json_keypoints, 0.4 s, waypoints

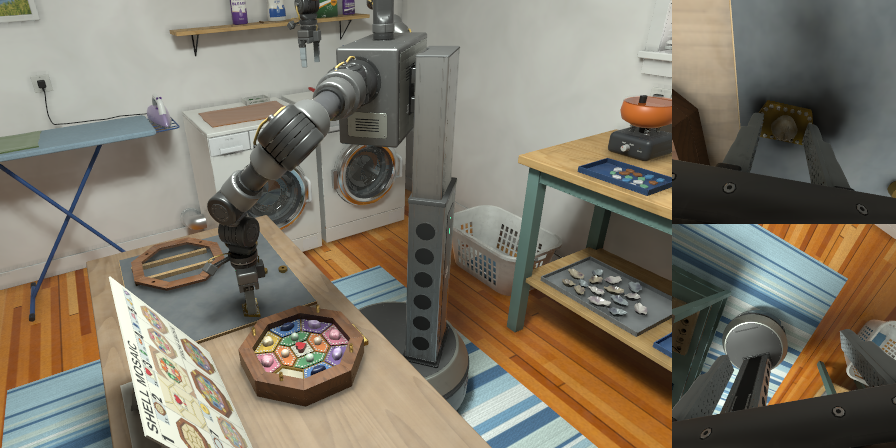R 453 -358 456, 0 0 -100, 0 -100 0, 110. L 214 620 32, 0 0 -100, 61 -79 0, 42. Base. Camera -385 1465 763, 35 -82 -46, -93 -37 -5
{"right": {"points": [453.3, -358.2, 576.1, 453.3, -293.2, 456.1, 453.3, -423.2, 456.1]}, "left": {"points": [215.0, 619.6, 151.9, 233.6, 595.2, 31.8, 195.4, 644.2, 32.0]}, "base": [0.0, 0.0, 0.000]}

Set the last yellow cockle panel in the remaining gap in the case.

{"right": {"points": [453.3, -358.3, 576.0, 453.3, -293.3, 456.0, 453.3, -423.3, 456.0]}, "left": {"points": [214.2, 619.6, 152.3, 221.1, 610.8, 32.3, 207.5, 628.3, 32.3]}}
